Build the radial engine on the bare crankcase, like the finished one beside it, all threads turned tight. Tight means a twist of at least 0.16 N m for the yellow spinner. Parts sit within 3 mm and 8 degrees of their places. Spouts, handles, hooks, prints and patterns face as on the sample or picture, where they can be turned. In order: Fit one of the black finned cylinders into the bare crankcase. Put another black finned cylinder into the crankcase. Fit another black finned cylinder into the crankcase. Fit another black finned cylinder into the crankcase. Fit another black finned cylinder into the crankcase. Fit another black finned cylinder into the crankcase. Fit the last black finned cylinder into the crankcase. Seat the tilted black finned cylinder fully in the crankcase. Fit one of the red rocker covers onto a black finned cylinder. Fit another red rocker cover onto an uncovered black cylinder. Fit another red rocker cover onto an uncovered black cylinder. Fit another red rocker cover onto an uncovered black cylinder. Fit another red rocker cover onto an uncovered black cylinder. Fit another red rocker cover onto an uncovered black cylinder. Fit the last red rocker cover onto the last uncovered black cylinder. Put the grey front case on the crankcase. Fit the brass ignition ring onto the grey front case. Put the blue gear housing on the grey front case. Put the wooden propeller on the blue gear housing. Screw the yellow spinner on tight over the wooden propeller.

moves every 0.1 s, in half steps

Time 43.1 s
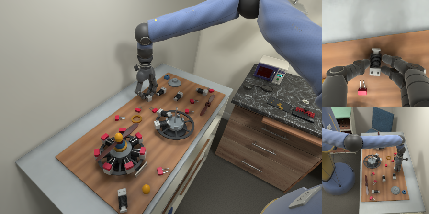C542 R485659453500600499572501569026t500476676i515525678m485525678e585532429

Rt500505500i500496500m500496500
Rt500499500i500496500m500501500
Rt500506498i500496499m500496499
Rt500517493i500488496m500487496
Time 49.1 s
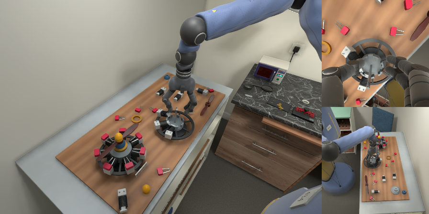C542 R527641408499600499600501499052t500462676i515536678m485537678e626523431

R540508580502464499500e558516503
R543506581502464499500e557516501
R544506580503464500500e556516500
R546506578501464502500e554512498
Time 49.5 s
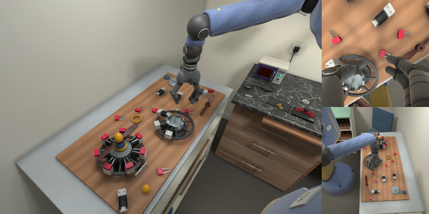C542 R536643426499600499596501526052t500462676i515537678m485537678e638525431

R547506577500464500500
R549506576502464499500
R553508575503464500500
R555508574503464500500
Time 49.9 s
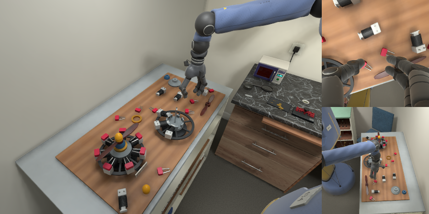C542 R548645444499600499586501551052t500462676i515537678m485537678e650529431

R557506570502464499500e541508494
R557506570502464499500e538506493
R557506570502464499500e539514495
R558508569502466499500e535516496
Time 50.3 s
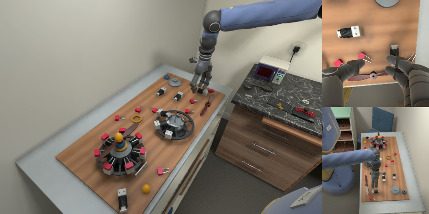C542 R561647459500600499569501573052t500462676i515537678m485537678e659531429

R554508562502470499500e529512495
R542506551503478500500e520510497
R527508532503488500500
R514508515502494499500
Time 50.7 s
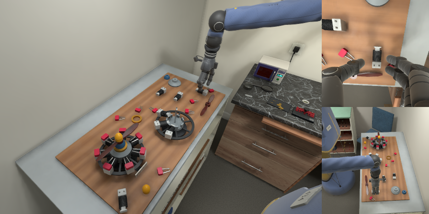C542 R569650469500600499558501582052t500462676i515537678m485537678e664532428

R505506504
hold
hold
hold
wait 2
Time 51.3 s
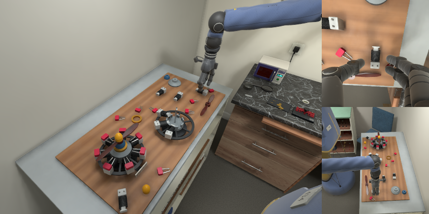C542 R570651470500600499557500582052t500462676i515537678m485537678e664533428

R498496497
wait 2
R500496497
hold
Rt500504500i500496500m500496500
R500502497t500505500m500495500
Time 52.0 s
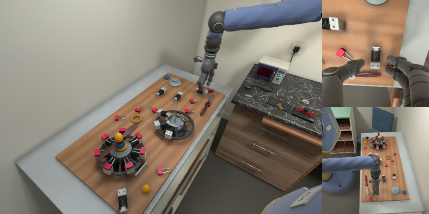C542 R569650470500600500557500582050t500463676i515535678m485535678e664533428

R500508497i500495500
R500518497t500505500i500496500m500495500
R500526497t500505500i500496500m500495500
R500526497i500496500m500495500
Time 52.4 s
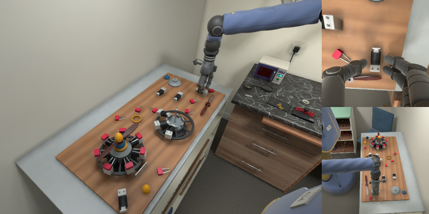C542 R569656470500600499557500582038t500470676i515530678m485529678e663535429

R500520497t500504500i500496500m500495500
R500512497t500504500i500496500m500495500
R500506497t500504500i500496500m500495500
Rt500504500i500496500m500495500
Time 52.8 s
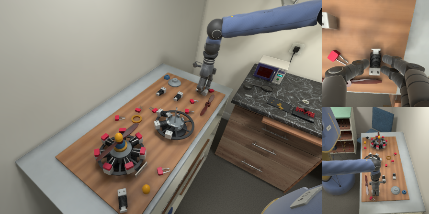C542 R569659470500600500557500582028t500474676i515526678m485524678e663536430

Rt500504500i500496500m500495500
Rt500504500i500496500m500495500
Rt500499500i500496500m500501500
Ri500496500m500501500
